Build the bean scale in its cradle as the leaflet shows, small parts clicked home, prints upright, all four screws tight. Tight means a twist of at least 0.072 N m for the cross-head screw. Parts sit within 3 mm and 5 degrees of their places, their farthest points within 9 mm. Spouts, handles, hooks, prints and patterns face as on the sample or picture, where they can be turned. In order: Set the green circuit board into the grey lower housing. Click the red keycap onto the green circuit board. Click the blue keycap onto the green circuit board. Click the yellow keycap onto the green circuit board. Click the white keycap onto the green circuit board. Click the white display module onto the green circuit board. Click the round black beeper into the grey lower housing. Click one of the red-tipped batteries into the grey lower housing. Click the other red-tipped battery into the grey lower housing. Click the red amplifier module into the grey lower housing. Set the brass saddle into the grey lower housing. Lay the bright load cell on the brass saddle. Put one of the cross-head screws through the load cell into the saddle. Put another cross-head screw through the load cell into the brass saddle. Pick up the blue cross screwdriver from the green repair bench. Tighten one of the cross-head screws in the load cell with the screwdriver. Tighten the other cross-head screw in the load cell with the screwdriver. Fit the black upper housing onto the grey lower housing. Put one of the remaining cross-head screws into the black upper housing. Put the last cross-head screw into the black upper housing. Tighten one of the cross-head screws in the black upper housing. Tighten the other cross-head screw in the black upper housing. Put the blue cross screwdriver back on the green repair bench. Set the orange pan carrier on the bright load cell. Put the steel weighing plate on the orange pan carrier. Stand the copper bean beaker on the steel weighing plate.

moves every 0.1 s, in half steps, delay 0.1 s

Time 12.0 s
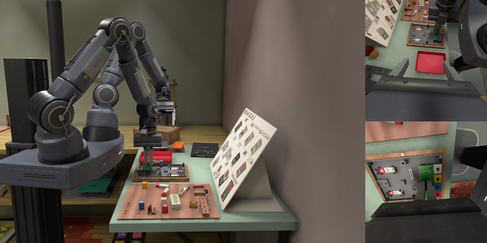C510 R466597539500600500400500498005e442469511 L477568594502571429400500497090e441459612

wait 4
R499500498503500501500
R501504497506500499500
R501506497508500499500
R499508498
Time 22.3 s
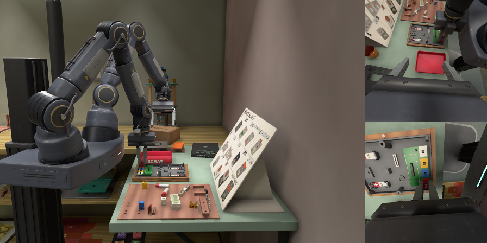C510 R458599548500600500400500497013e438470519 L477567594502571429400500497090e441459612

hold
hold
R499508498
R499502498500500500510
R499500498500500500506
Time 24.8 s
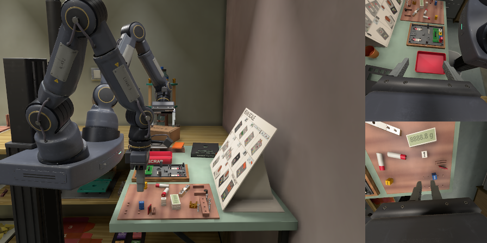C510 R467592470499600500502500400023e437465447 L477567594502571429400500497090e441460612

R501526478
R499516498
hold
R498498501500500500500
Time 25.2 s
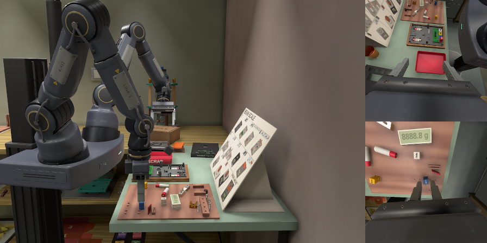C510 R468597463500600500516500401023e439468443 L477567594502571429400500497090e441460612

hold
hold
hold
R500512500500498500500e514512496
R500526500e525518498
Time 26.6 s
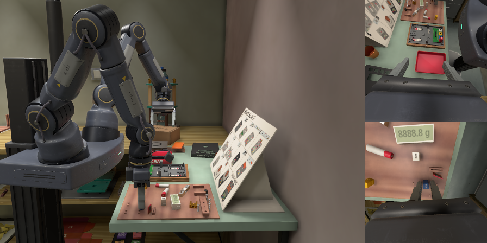C510 R468603463500600500517500402023e445472443 L477567594502571429400500497090e441460612

hold
hold
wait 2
R500482500
R498462501
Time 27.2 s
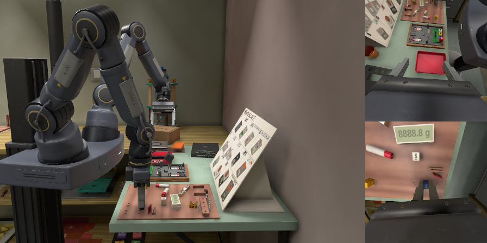C510 R468603463500600500517500402013e445472443 L477567594502571429400500497090e441460612

R496440511500494500500
R494432527500486500500
R491442565500466500500
R486462602500446500500
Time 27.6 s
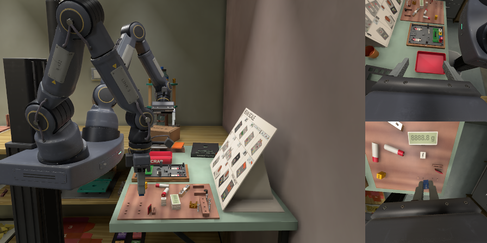C510 R468591467500600500524500403013e436466443 L477567594502571429400500497090e441460612

R481476626500434500500
R480484631500432500500
R478490634500430500500
R479496631503432501500e557518560
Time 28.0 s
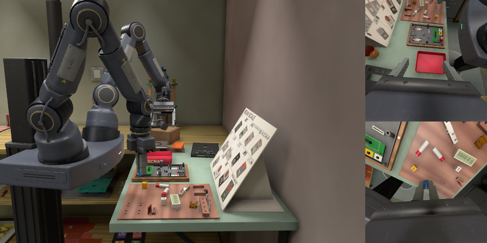C510 R465586492500600499565499424013e439464452 L477567594502571429400500497090e441460612

R480502631503432501500e561526565
R480506631502432499500e561532576
R479512633502430499500
R480518629500432500500
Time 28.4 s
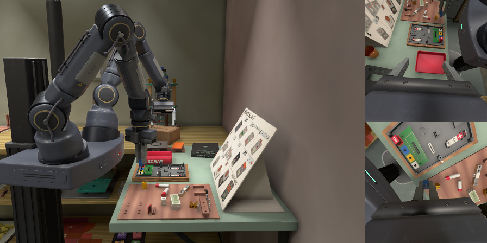C510 R461587519500600500593500464013e451468466 L477568594502571429400500497090e441459612

R482524610500442500500
R485530587502454499500
R492530547502474499500
R497528514
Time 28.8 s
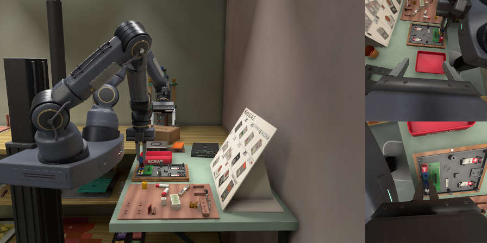C510 R458592541500600500600500502013e461477485 L477568594502571429400500497090e441459612

R499516498
hold
hold
hold
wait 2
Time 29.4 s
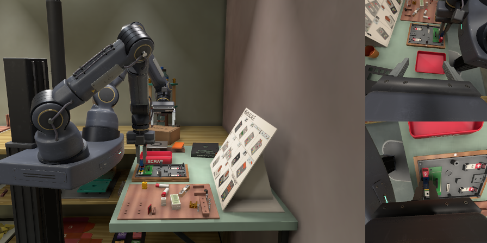C510 R458595541500600500600500503013e462479488 L477568594502571429400500497090e441459612

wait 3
R498504501
R498508501500498500500
R500512500
R499514498
R499514498
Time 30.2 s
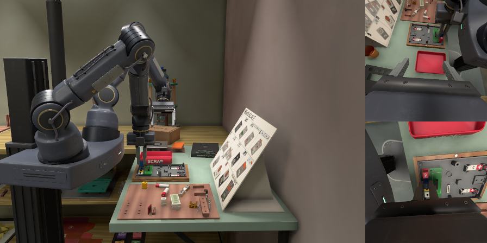C510 R458597542500600500600500504013e463481489 L477568594502571429400500497090e441459612

R497514499
R497514499
R497516499
R497516499
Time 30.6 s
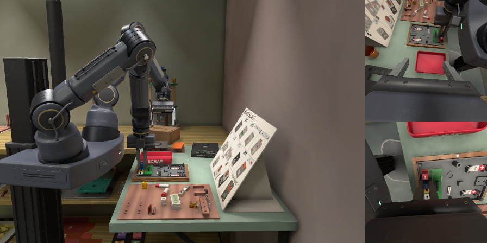C510 R458599542500600499600500504013e464482490 L477567594502571429400500497090e441459612

hold
hold
R497508499
R497502499500500500510
R497500499500500500506
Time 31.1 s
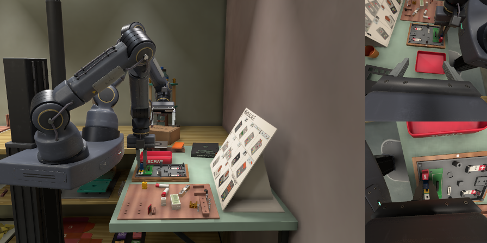C510 R458599542500600499600500504013e464482490 L477568594502571429400500497090e441460612

hold
hold
R497496497
R498484496
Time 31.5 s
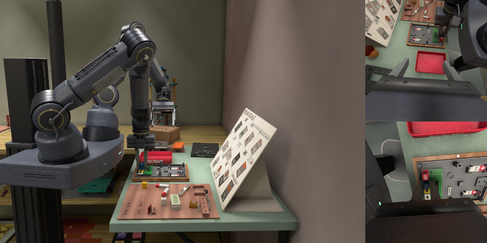C510 R458599542500600499600500504019e464482491 L477567594502571429400500497090e441459612

R499470494500498500500
R503464477500480500500
R508464453500458500500
R513472429500436500500e499494407
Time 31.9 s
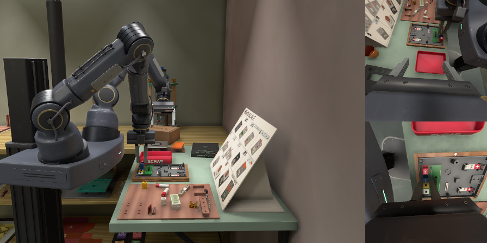C510 R459594539500600499599500513019e462479486 L477567594502571429400500497090e441459612

R516480410500420500504
R516492406501414502500
R517498403500412500500
R517506403500412500500
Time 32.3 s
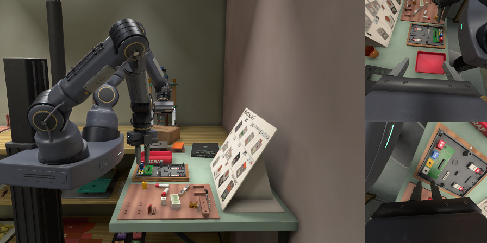C510 R462590521500600500577500564023e461478466 L477567594502571429400500497090e441460612

R515510409500416500500
R510518424500428500500
R509522441500444500500
R504524468500468500500
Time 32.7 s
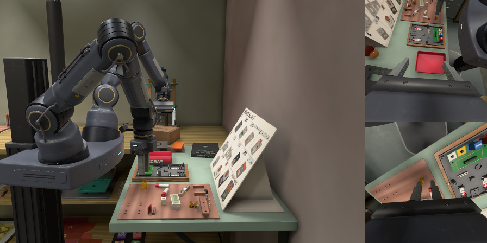C510 R465593504500600500533500594023e456481448 L477567594502571429400500497090e441460612

R501524487
hold
R498504501
hold
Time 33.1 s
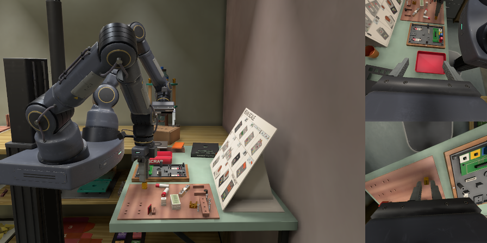C510 R466597501500600500524500597023e457484445 L477567594502571429400500497090e441460612

hold
R499500498
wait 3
R499512498500502500500
R499524498500504500500
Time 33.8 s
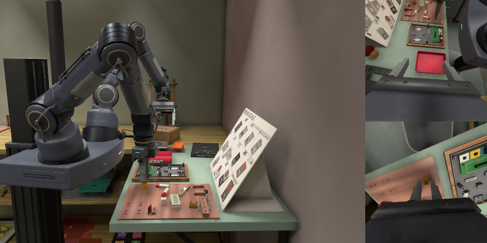C510 R466597501500600500524500597023e458484445 L477567594502571429400500497090e441460612

R499528498e519524503
R497522499
R497514499
hold
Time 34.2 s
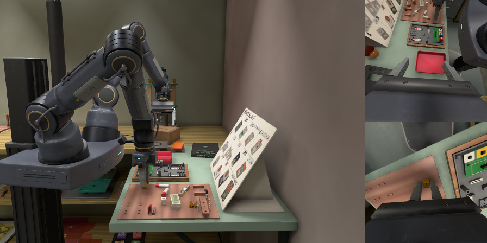C510 R466602501500600500526500597023e461488446 L477567594502571429400500497090e441460612

hold
R499498498499500498477
hold
hold
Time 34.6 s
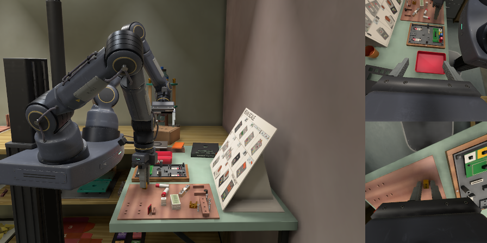C510 R466603501500600500526500597023e461488446 L477567594502571429400500497090e441460612

hold
hold
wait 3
R497486499
R498470501500502500500
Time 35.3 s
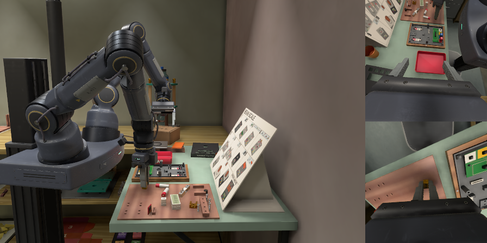C510 R466603501500600500526500597013e461488447 L477567594502571429400500497090e441460612

R499448503500504500500
R500438509500510500500
R502446525500528500500
R504462544500546500500
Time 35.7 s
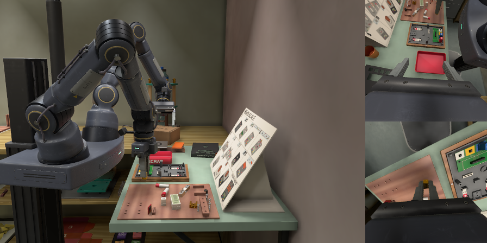C510 R466592502500600500531500595013e456482445 L477567594502571429400500497090e441460612

R503478562500566500500
R499488572502578499500
R489494579502586499500
R479500577500584500500e517492580
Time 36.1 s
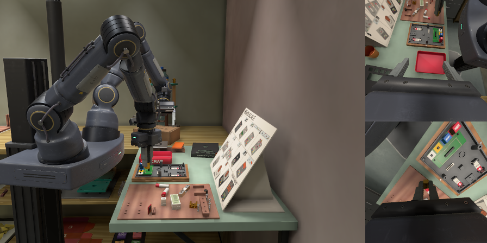C510 R467588513500600500567500574013e457478456 L477568594502571429400500497090e441460612

R467504575500584500500e512494584
R461510571502582499500
R464518557502566499500
R471526543500550500500
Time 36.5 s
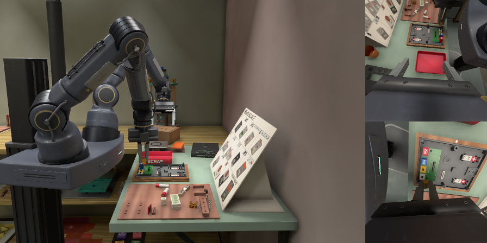C510 R461589531501600500598499519013e459476473 L477568594502571429400500497090e441460612

R485526520500526500500
R493524505
R497514497
R497504499
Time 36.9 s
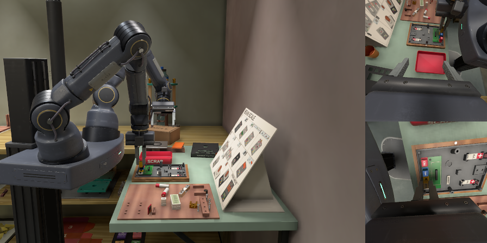C510 R458595535500600500600500503013e461477483 L477568594502571429400500497090e441459612

hold
hold
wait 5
R499504498
R500508500
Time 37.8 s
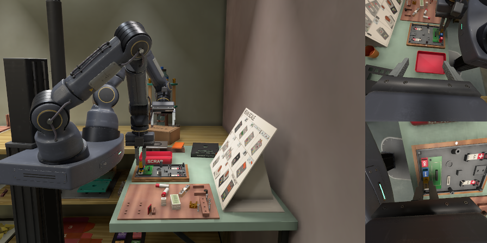C510 R458595535500600500600500503013e461477484 L477568594502571429400500497090e441460612

R500512500
R499514498
R497516499
R497514499500500500500
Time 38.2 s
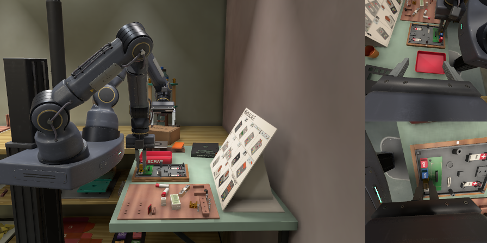C510 R458598535500600500600500503013e462479485 L477568594502571429400500497090e441460612

R497514499
R499516498
hold
hold
hold
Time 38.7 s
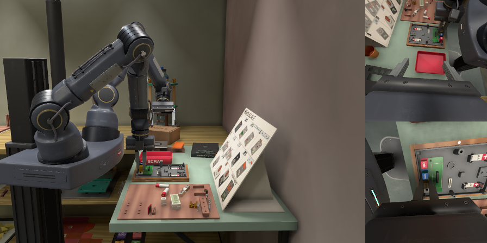C510 R458599535500600499600500503013e463480486 L477568594502571429400500497090e441460612

R499508498
R497500499500500500510
R497500499500500500506
hold
hold
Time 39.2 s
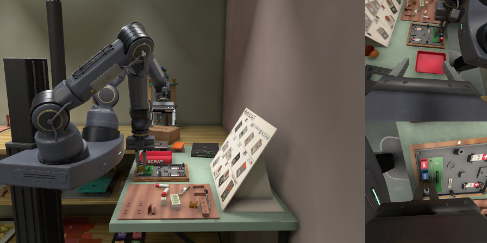C510 R458599535500600499600500503013e462480486 L477568594502571429400500497090e441460612

hold
R498498496
R498496496
R499482498
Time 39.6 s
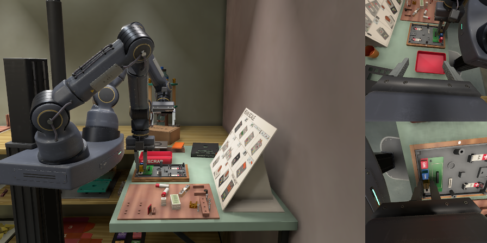C510 R458599535500600499600500503019e462480486 L477567594502571429400500497090e441460612

R501468493500504500500
R513460464500524500500
R524462431500546500500
R538468401500564500500
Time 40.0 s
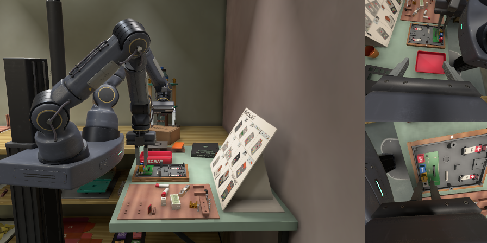C510 R460593530500600499600500492019e460476481 L477568594502571429400500497090e441459612

R544478389500574500504
R547486382500580500500e462478416
R546492380499580498500e462484423
R548498379499580498500
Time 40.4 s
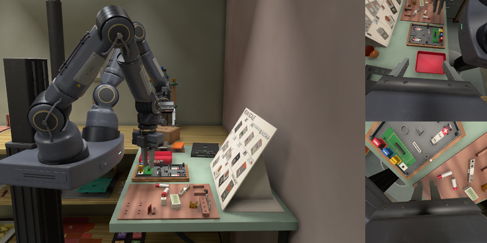C510 R470589508500600500582500443019e452470464 L477567594502571429400500497090e441460612

R545504382500580500500
R547510382500580500500
R544516385500576500500
R540522397499566498500
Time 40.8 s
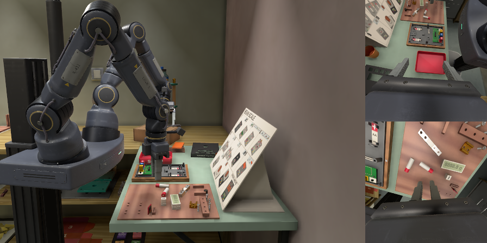C510 R479590483499600500538500407019e446469451 L477567594502571429400500497090e441460612

R530526419499552498500
R517528453499532498500
R505526482
hold
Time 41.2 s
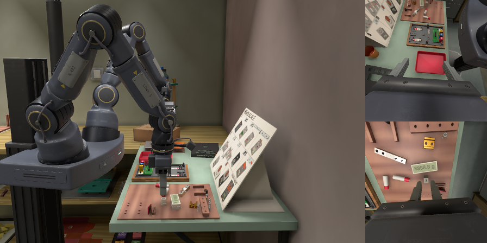C510 R485595469500600500506500400023e446472446 L477567594502571429400500497090e441460612

R498504501
hold
hold
hold
R500512500500502500500
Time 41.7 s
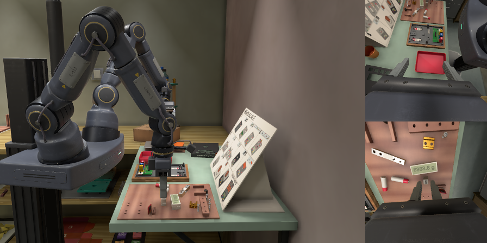C510 R485597469500600500507500400023e448473447 L477567594502571429400500497090e441460612

R500524500500504500500
R498528501
R498522501
R498514501
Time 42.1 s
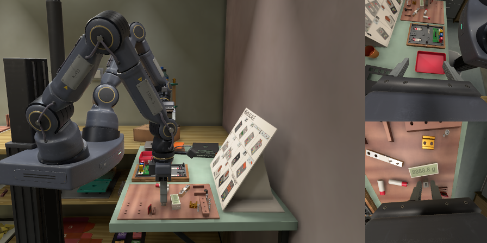C510 R485601469500600500505500400023e451475447 L477567594502571429400500497090e441460612

hold
hold
R497498499500500500477
hold
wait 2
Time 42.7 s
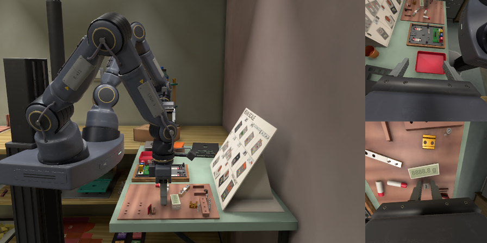C510 R485603470500600500505500400023e452476448 L477567594502571429400500497090e441460612

hold
hold
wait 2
R497482499
R498462501
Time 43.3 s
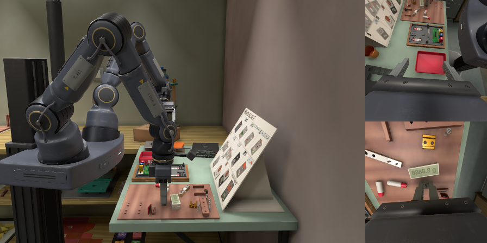C510 R485603470500600500505500400013e452476448 L477567594502571429400500497090e441460612

R495440509500506500500
R488432523500518500500
R473440558500546500500
R457460591500572500500e482462560
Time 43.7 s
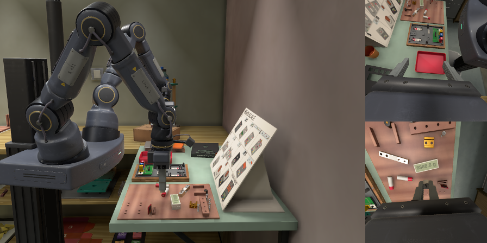C510 R484591473500600500496500400013e445470448 L477567594502571429400500497090e441460612

R445476615500588500500e493466584
R443486621502594499500
R443494619502594499500
R441500620503596501500
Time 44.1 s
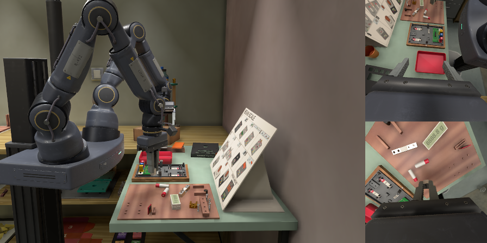C510 R473586496501600499439500421013e442462465 L477568594502571429400500497090e441459612

R441508621501596502500
R445516615500592500500
R452524601502580499500
R463528575502562499500
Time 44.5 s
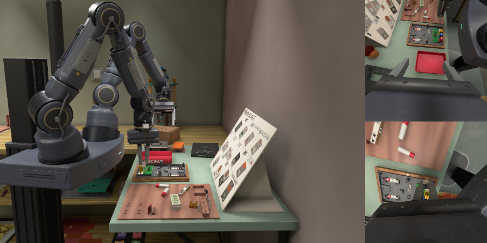C510 R462589520500600499403500475013e439460491 L477568594502571429400500497090e441459612

R477532543502536499500
R491528515
R498518501502502499500
hold
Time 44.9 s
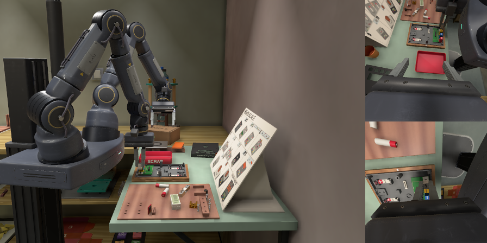C510 R458595528500600500400500497013e438463505 L477568594502571429400500497090e441459612

R497500499500500500500
R497498499
hold
hold
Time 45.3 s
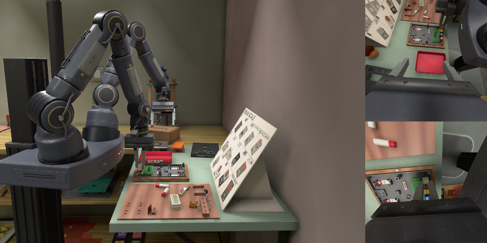C510 R458595528500600500400500497013e439464506 L477568594502571429400500497090e441459612

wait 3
R500502500
R501506502
R498512501
R497514499
